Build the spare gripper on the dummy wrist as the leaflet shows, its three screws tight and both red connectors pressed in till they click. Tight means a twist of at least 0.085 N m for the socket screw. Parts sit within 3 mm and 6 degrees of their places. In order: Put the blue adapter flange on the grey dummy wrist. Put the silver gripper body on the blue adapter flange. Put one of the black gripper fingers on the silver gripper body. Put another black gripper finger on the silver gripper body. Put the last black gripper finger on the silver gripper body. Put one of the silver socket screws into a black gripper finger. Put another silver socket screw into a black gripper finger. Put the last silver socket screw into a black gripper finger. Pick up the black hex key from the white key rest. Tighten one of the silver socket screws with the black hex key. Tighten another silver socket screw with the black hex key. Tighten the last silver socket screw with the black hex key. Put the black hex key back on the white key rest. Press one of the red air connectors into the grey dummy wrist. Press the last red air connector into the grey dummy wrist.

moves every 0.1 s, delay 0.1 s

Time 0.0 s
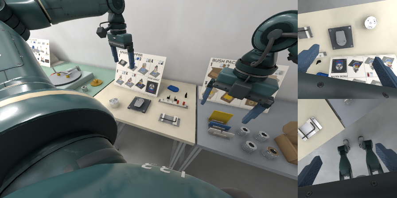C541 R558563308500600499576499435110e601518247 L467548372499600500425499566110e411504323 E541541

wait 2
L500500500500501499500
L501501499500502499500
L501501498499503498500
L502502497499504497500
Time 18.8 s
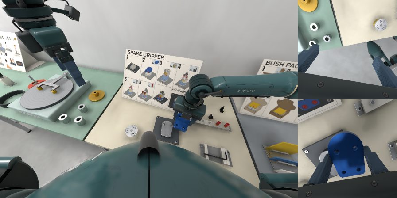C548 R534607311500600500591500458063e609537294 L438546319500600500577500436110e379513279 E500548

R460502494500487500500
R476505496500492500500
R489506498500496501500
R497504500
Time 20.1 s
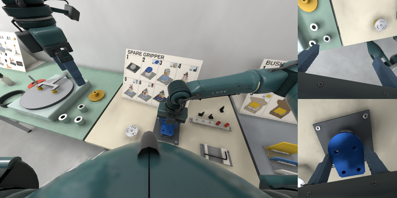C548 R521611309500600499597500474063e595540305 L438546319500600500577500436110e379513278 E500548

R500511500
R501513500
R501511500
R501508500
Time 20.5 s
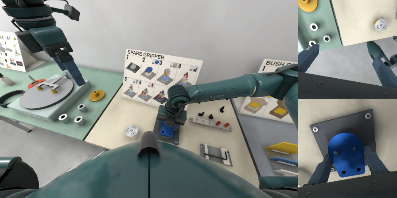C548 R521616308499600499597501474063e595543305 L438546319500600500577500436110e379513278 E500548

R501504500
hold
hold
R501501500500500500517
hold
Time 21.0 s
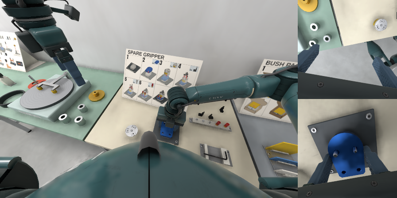C548 R521617309499600499597501474063e595544305 L438546319500600500577500436110e379513279 E500548

hold
hold
hold
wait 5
R500497500
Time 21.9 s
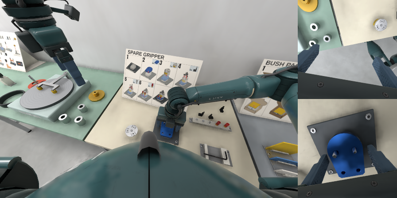C548 R521617308499600499597501474080e595544305 L438546319500600500577500436110e379513278 E500548

R500493500
R498487500500501500500
R494481500500504500500
R484480498500511499504
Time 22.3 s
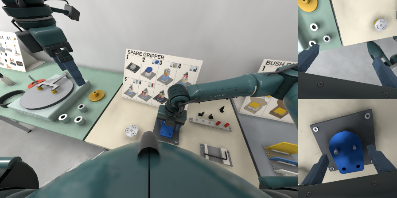C548 R520614308499600499596501473080e595542305 L438546319500600500577500436110e379513278 E500548

R471485496500521499500
R459492495500530500500
R451496494499536500500e452503518
R448498494499539500500e446503516 Le500500500
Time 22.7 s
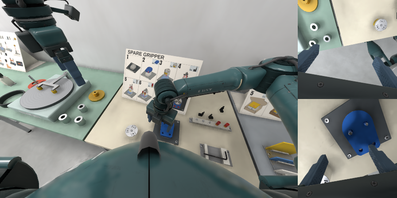C548 R507608307499600500582500443084e584541311 L438547319500600500577500436110e379513278 E500548

R446499494500540500500
R449500494501538500500
R455500494500534500500
R466503495500526500500
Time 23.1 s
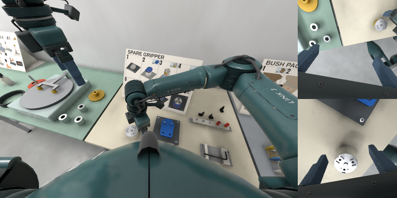C548 R486608304500600500540500408084e562543316 L438546319500600500577500436110e379513278 E500548

R479505497500516501500
R490505499501508501500
hold
hold
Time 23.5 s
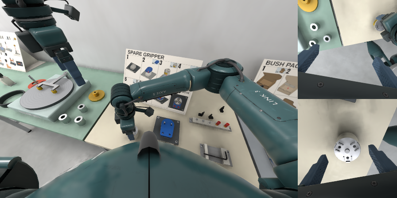C548 R477609303500600500519500402084e551545316 L438546319500600500577500436110e379513278 E500548

hold
hold
R500505501
R500511501
R500518500499499500500
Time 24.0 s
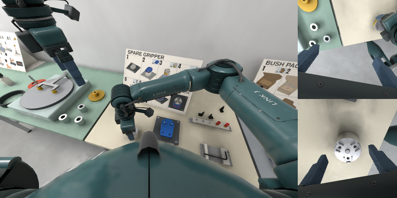C548 R478611303500600500520500402084e551545316 L438546319500600500577500436110e379513279 E500548

R500521499
R500519500
R500514500
R500508500
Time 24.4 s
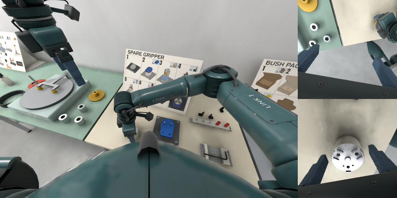C548 R478618303500600499520499402084e551549315 L438546319500600500577500436110e379513278 E500548

hold
hold
hold
R500499500500500500463
hold
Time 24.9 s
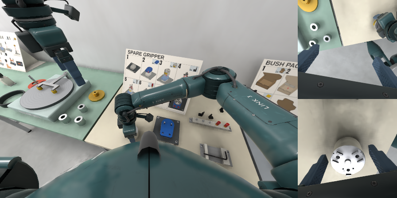C548 R477620303500600499520500402084e551550315 L438546319500600500577500436110e379513278 E500548

hold
hold
hold
hold
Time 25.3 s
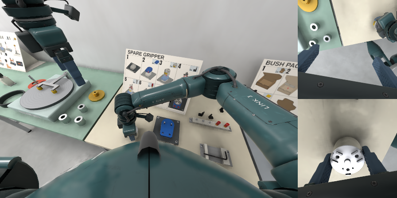C548 R477620303500600499520500402059e551550315 L438546319500600500577500436110e379513279 E500548

R501498500
R501493500500499500500
R503487501500494500500
R508481502500486500500
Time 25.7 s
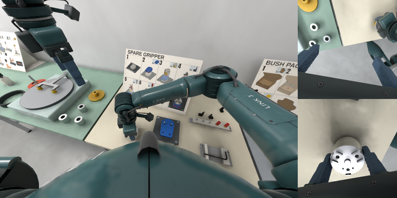C548 R478618303500600499522499402059e551550315 L438546318500600500577500436110e379513278 E500548

R515479503500477500500
R521482504501469500500
R524485505501464500500
R525486505500463500500
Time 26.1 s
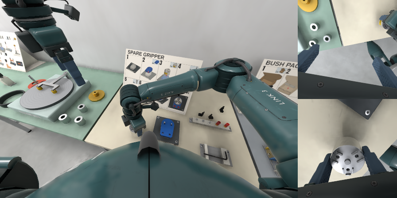C548 R485611305500600500556500417059e557545316 L438546319500600500577500436110e379513278 E500548

R525485505500462499500
R525485505500462499500
R525487505500462500500
R525489505500462500500
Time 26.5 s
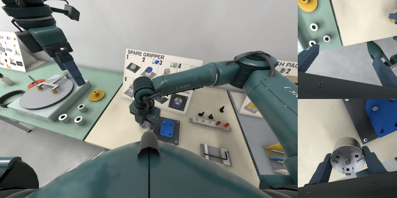C548 R495605307500600500591500458059e568540315 L438546319500600500577500436110e379513278 E500548

R525492504500462500500
R524494505500462500500
R524495505500462499500
R525496505501461499500e524493491
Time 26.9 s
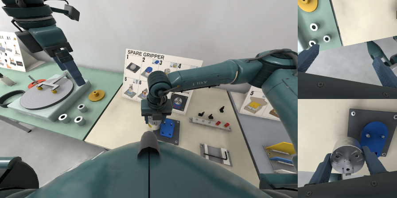C548 R506602309500600500599500512059e579537312 L438546319500600500577500436110e379513278 E500548

R525497505501461500500e523494490
R525497505500462500500e523494489
R523498505500465499500e520497490
R521501504500469499500e518501490
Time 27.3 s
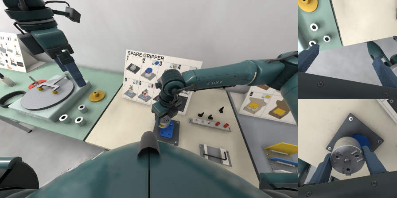C548 R516602311500600500578500562059e589536308 L438547319500600500577500436110e379513278 E500548

R515503503500477500500e514501492
R508506501500487500500
R503504500500494500500
R501502500
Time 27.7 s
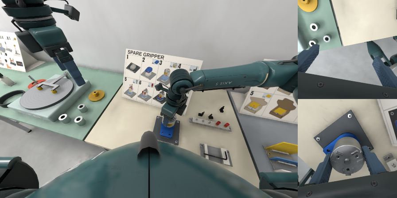C548 R521603312500600500558500582059e595535305 L438546319500600500577500436110e379513278 E500548

hold
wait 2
R500500500
R499502500500499499500
R499504499
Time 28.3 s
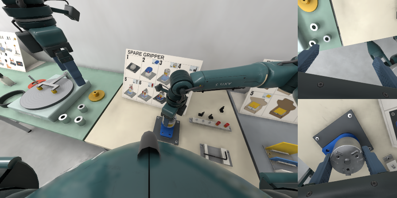C548 R522604312500600500557500582059e596536305 L438547319500600500577500436110e379513278 E500548

R500505499
R500506499
R500508500
R500508500
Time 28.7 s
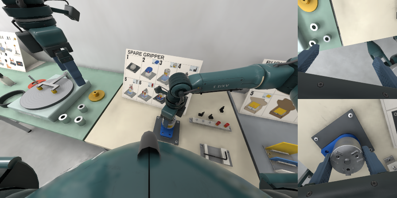C548 R521607312501600500556500583059e595537305 L438547319500600500577500436110e379513278 E500548

R500506500
hold
R500500500
hold
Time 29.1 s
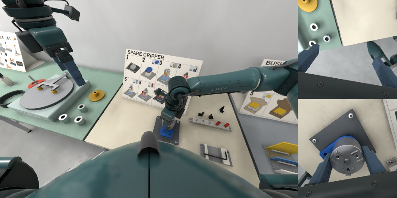C548 R521609312501600499556500583059e595539306 L438547319500600500577500436110e379513278 E500548

hold
R500501500500500500517
hold
hold
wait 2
